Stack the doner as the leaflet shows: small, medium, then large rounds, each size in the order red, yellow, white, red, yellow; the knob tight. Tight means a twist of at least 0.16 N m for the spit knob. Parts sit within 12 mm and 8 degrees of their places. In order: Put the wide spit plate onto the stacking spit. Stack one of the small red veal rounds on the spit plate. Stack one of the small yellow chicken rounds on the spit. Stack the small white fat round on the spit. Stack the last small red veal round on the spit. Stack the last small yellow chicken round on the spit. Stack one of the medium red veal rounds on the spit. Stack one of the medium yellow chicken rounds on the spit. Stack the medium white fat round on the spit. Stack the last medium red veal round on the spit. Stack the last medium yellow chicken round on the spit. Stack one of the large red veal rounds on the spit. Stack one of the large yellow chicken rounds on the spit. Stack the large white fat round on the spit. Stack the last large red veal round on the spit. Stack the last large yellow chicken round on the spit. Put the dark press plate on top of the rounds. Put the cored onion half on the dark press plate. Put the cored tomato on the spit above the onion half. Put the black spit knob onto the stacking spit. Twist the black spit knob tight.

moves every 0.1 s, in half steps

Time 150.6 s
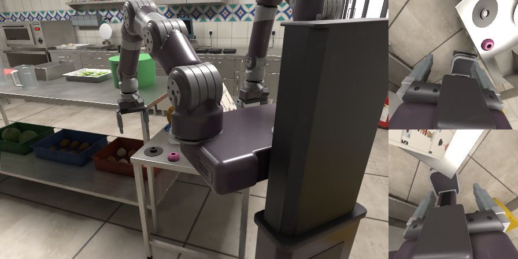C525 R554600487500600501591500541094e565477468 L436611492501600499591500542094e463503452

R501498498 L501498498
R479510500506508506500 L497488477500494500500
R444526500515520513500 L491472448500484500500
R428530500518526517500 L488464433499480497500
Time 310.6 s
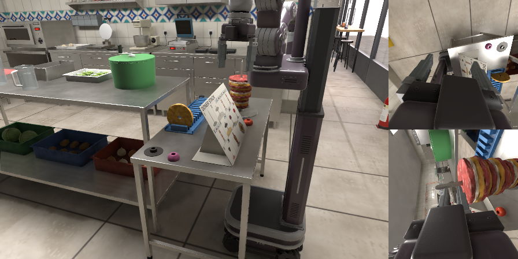C525 R591585671402519495519598510020e643506667 L532544458494600492425501566094e566449512

R385454540524488470500
R378462524524488470500
R376468507525488473500
R373474491527488474500
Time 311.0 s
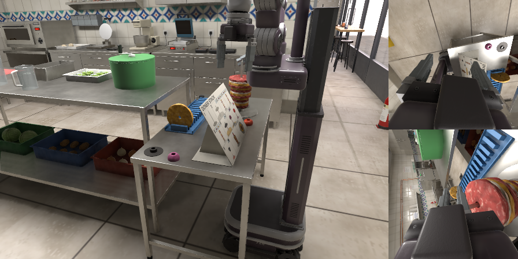C525 R565577678410542491538588530020e615486667 L532544458495600492425501566094e566449512

R376484475527490474500
R378496459525490473500
R386512441525490473500
R398528425524488475500
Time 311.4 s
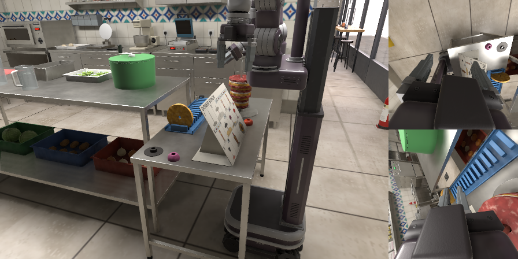C525 R538576670421560494550571549020e590475655 L532544458495600492425501566094e566449512

R410538411521488475500e413498422 Le501500498
R418544406521488475500
R425546401521488475500
R432548398520488477500
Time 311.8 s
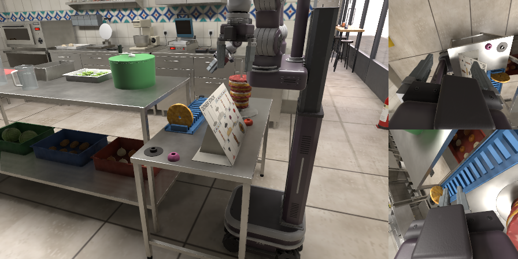C525 R518585650433575498557552563020e572476638 L532544458495600492425501566094e566449512

R436550396520486477500
R438550395519484474500
R438546395515484474500
R440542396511482474500
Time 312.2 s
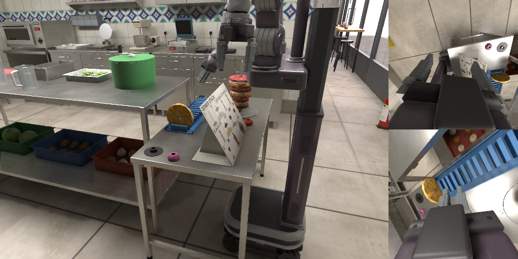C525 R503596628448585503558532575020e559483620 L532544458495600492425501566094e566449512

R452534412507482476500
R463524432502484480500
R469518443500484484500e445512471 Le500500500
R467520442502484485500e426504469 Le500500500
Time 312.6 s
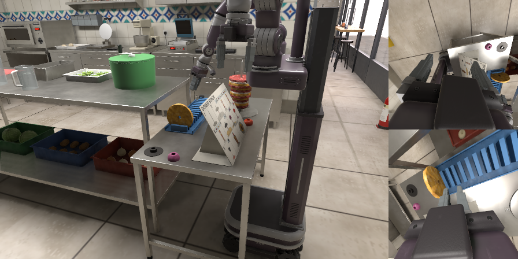C525 R493602612462592501552521583020e549488610 L532544458495600492425501566094e566449512

R457530427507478481500e421520452 Le500500500
R448540410513470477500
R455538418519472483500
R469530438518478492500
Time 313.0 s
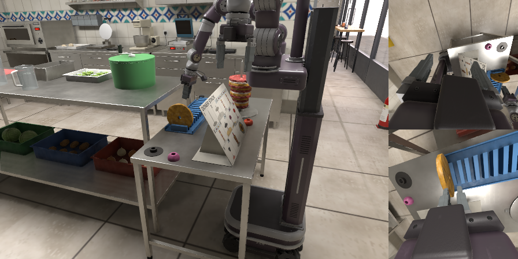C525 R483610595476597504538505592020e536496598 L531544458495600492425501566094e566449512

R486514469512488500500
R496502491
hold
hold
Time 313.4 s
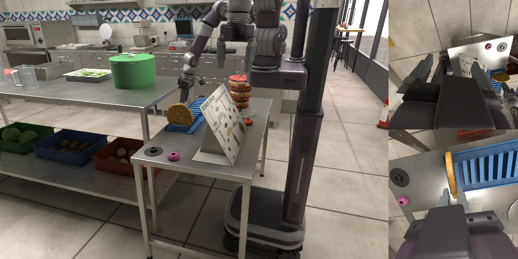C525 R481612590477597508533500594020e535500594 L532544458495600492425501566094e566449512

R502498501
hold
hold
R506498501
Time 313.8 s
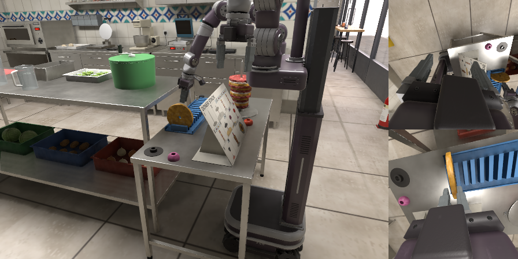C525 R481612590476597508533500594020e535500594 L531544458495600492425501566094e566449512

hold
hold
hold
R497512501
